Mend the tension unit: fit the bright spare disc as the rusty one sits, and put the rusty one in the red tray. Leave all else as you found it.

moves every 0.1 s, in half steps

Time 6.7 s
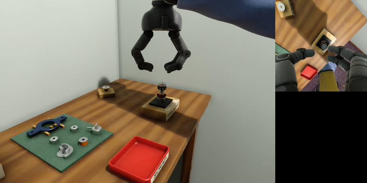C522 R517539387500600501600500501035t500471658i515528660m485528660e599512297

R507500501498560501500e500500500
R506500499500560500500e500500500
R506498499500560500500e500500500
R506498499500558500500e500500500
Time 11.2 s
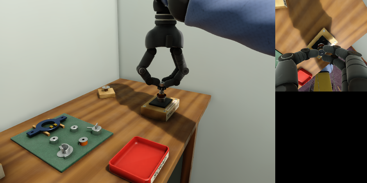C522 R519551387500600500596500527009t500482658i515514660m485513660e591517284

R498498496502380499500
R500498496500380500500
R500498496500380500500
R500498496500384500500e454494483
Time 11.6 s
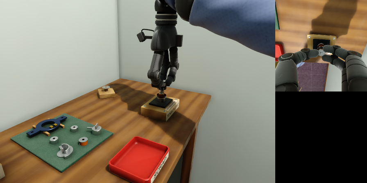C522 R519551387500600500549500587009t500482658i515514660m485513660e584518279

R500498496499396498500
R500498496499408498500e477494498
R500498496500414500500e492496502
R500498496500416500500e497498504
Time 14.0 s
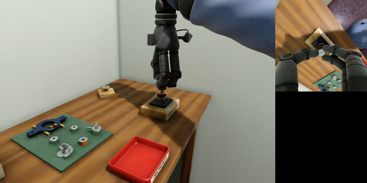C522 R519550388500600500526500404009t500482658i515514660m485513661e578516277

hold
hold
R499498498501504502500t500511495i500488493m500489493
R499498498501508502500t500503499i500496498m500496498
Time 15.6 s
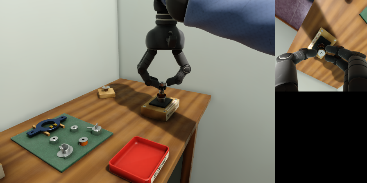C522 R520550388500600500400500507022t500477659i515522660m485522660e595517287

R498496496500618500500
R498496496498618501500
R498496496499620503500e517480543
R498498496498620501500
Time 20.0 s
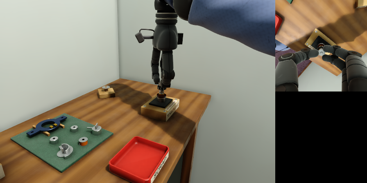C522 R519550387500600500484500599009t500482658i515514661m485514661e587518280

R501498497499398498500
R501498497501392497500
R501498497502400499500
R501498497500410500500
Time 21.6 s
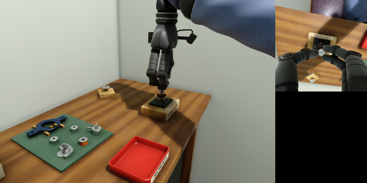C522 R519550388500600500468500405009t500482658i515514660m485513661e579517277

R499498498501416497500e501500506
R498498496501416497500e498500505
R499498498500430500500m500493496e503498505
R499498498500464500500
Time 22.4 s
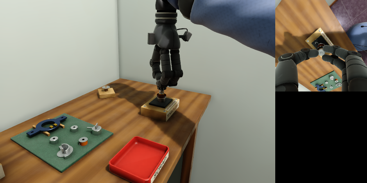C522 R519550388500600500529500404009t500481658i515514660m485514661e579517277

R499498498500506500500t500499500i500501500m500501500
R499498498500512500500t500498500i500502500m500502500
R501498497500550500500t500496500i500504500m500503500
R501498497501594502500t500495500i500505500m500504500
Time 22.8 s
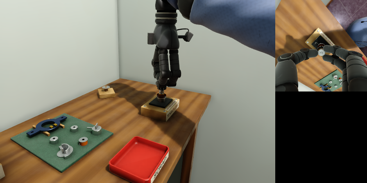C522 R519550388500600499520499402013t500480658i515515660m485515661e580517278

R501498497501616502500t500495500i500507500m500508499
R498496496500620500500t500499500i500505500m500505499
R499496498500620500500t500501500
R498498496500620500500
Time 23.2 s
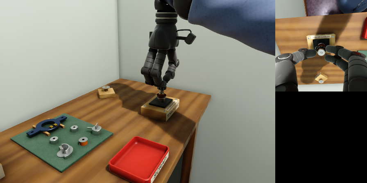C522 R519550388500600500431500428023t500476658i515522660m485522660e588517282

R500498496500618500500e533496531
R500496496501618502500
R499496498499618503500
R498496496499620503500e524486540
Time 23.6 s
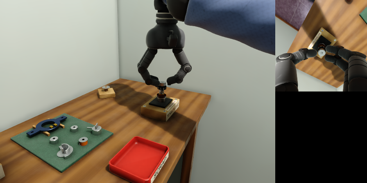C522 R520550388500600500400500507023t500477658i515522660m485522660e595517287

R498498496500620500500
R499498498500618500500
R496496497499618503500
R497496495499618503500
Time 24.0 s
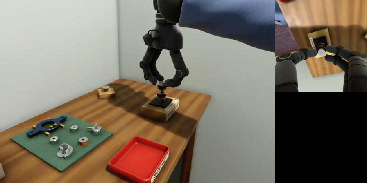C522 R520550387500600500442500582023t500477658i515522660m485522660e601513296

R498496496498608501500e513478545
R499496498498600501500
R497496499500596500500e501486524
R498498496500594500500e495494507
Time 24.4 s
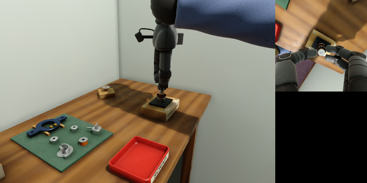C522 R519550387500600500516500599023t500477658i515522660m485522660e604510303

R496496497500594500500e491498500
R496496497501596502500e491500500
R497496499501596502500e491500500
R499496498500596500500e491500500
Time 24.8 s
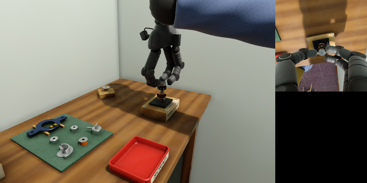C522 R519550387500600500570500572023t500477658i515522660m485522660e604509304

R499498498498596501500e491498500
R499498498501594502500e493500499
R498496501501594502500e493500499
R499496498500594500500e494500501
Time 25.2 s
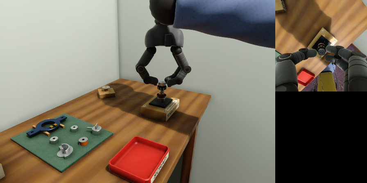C522 R519550388500600500600500500023t500477658i515522660m485522660e603509304

R499496498500596500500e494498501
R499498498500596500500e494498501
R499498498500588500500e493500499
R499498498500556500500
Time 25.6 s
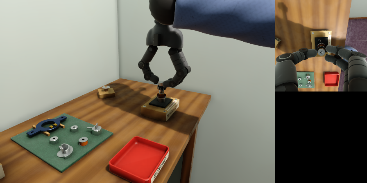C522 R519550388500600500577500436023t500477658i515522660m485522660e603509304

hold
R499496498
hold
Rt500505500i500495500m500496500
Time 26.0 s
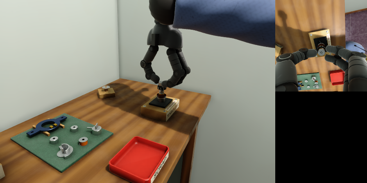C522 R519550388500600500571500430022t500477658i515522660m485522660e603509304

R499498498500496500500t500506500m500495500
R499498498500494500500i500495500m500495500e489508486
R498496496502494499500t500499500i500495500m500495500e489510481
Ri500495500m500495500e489508483
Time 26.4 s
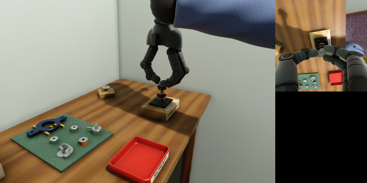C522 R519550388500600500574500432013t500480659i515516661m485516660e603510302

Rt500498500i500498500m500495500
R501498497500498500500i500500499m500495500
R499498498t500501500i500499499m500499500
R497498499500490500500t500503499i500497499m500499499
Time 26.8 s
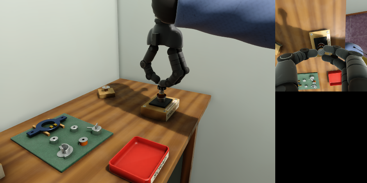C522 R519550388500600500575500434012t500479659i515515660m485513661e602511301

R497498499500450500500t500506498i500495498m500497498
R498498496500408500500
R498498496502384499500t500504498i500494498m500496498
R498498496502380499500t500504498i500494497m500495497
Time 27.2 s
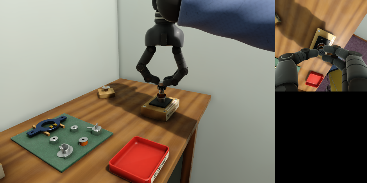C522 R519550387500600500600500495010t500481658i515515660m485513660e599514295

R498498496500380500500
R498498496500380500500
R498498496502380499500i500494497
R498498496502382499500
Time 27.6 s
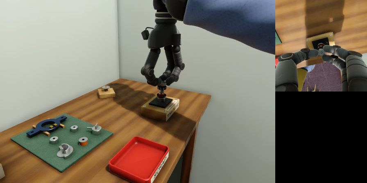C522 R519550387500600500567500574010t500481658i515514660m485513660e594517287

R498498496500380500500
R500498496500382500500
R500498496502394499500
R498498496501408497500
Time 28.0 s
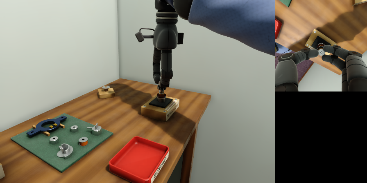C522 R519550387500600500492500600010t500481658i515514660m485513660e588518281

R498498496501410497500
R500498496500400500500
R500498496500392500500
R500498496501400497500
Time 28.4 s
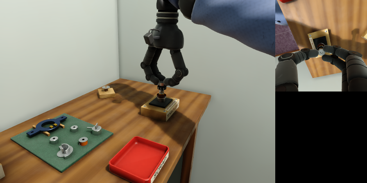C522 R519549388499600500426499568010t500482658i515514660m485513660e581517277

R500498496501410497500e483496502
R500498496499414498500e495498504
R500498496499414498500e503498505
R500498496501416497500e505498506
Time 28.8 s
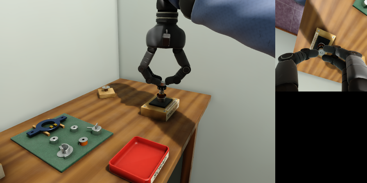C522 R519549388500600500401500510010t500482658i515514660m485513660e579517277

R500498496502416499500e500498504
R500498496502416499500e497498504
R500498496501416497500e498498505
R500498496501414497500e502498508
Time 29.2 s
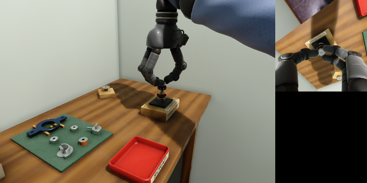C522 R519549388500600500410500457010t500481658i515514660m485513660e579517277

R501498497499414498500e504500507
R501498497500416500500e503498505
R501498497502416499500e503498505
R499498498502416499500e503498505
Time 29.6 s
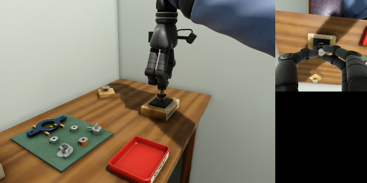C522 R519549388500600500460500408010t500481658i515514660m485513660e579517277

R499498498501414497500e498498505
R499498498499414498500e498498505
R499498498500414500500e500500504
R499498498502432499500
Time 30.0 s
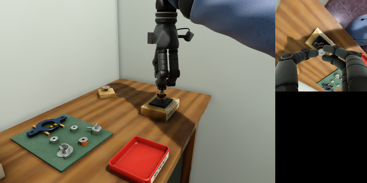C522 R519549388500600500515500401010t500481658i515514660m485513660e578517277

R499498498502466499500
R499498498500490500500
hold
hold
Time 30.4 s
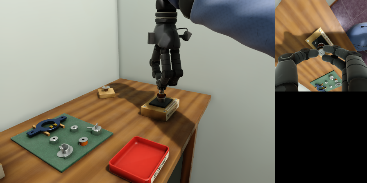C522 R519549388500600500530500405010t500481658i515514660m485513660e577517277

R501498497500504500500t500502499i500497498m500497498
R501498497500508500500t500501500i500499500m500499500
Rt500499500i500502500m500501500
R499498498500512500500t500497500i500503500m500503500
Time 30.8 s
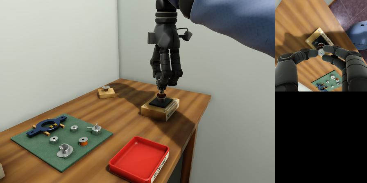C522 R519549388500600500526500403011t500480658i515515660m485514660e578517277

R499498498500550500500t500496500i500505500m500504500e526502512
R501498497500594500500t500495500i500507500m500508500
R504498498500616500500t500498500i500505500
R501498497501620502500
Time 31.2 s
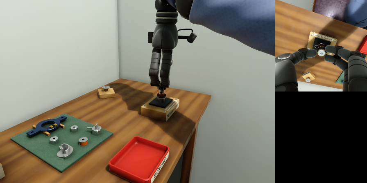C522 R520549388500600500460500409022t500476658i515521660m485521660e584517279

R498496496501620502500t500501500
R498496496500620500500
R498498496500620500500
R500498496500618500500e532492533
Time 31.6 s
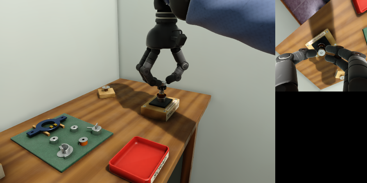C522 R520550388500600500407500463022t500477658i515521660m485522660e592517284

R498496496499618503500
R499496498499618503500
R498498496500620500500e523486542
R498496496500620500500
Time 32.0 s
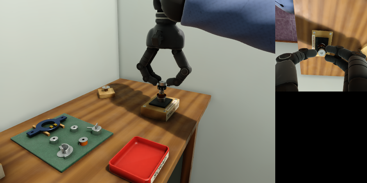C522 R520550387500600500413500549022t500477658i515521660m485522660e598515291

R496496497501618502500
R498498496499618503500e515478544
R498496496498610501500
R499496498498600501500
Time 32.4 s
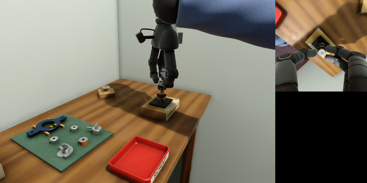C522 R519550387500600500489500599022t500477658i515521660m485522660e603511301

R496496497500594500500e499488521
R498496496500594500500e495496507
R496496497501594502500e491500500
R497496499501594502500e491500500
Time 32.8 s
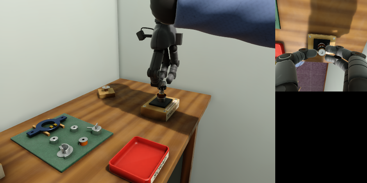C522 R519550387500600500548500588022t500477658i515521660m485522660e604510303

R497498499498596501500e491498500
R499498498498596501500e491498500
R499496498501596502500e493500499
R499496498503596501500e496500500
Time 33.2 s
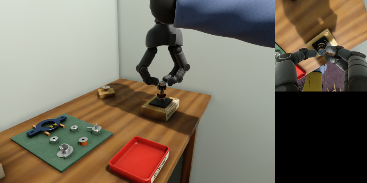C522 R519550387500600500596500526022t500477658i515521660m485522660e604509304

R499496498500596500500e494500501
R500496500500594500500e491500500
R498498501500594500500e491500500
R499498498500596500500e494498501
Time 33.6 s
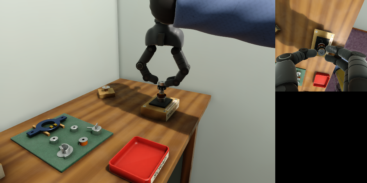C522 R519550388500600500591500458022t500477658i515521660m485522660e603509304

R499496498501590502500e494498501
R499496498501556502500
R498498496500522500500
hold
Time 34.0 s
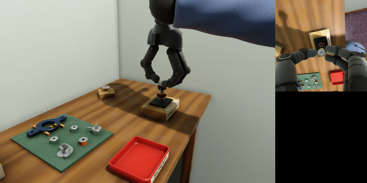C522 R519550388500600500571500429022t500477658i515521660m485522660e604509304

R499496498
R499496498500498500500t500504501i500496500m500495500
R499496498500494500500t500505501i500495500e489508487
R498498496500492500500t500505500i500495500m500495500e487510482
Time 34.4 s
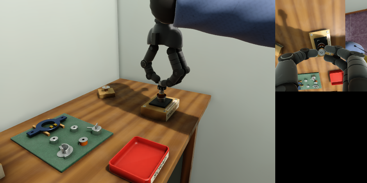C522 R519550388500600500573500431015t500480659i515518660m485518660e603509304

Rt500504500i500495500m500495500e488508484
R501498497502498499500t500498500i500495500m500495500
R501498497502498499500i500495500m500495500
R498498496500498500500t500500499i500499499m500499499
